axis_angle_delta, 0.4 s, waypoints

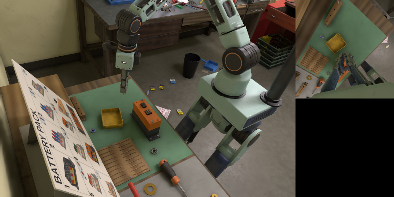R 426 -196 162, 1 -1 -100, -61 -80 0, 8. Base. Camera 790 469 795, -44 -60 -67, -85 51 11

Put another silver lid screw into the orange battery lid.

position: -4.0 3.1 1.0; rotation: 0.00 0.01 1.00 34.0; gripper: 0.0
base: 0.0 0.0 0.0
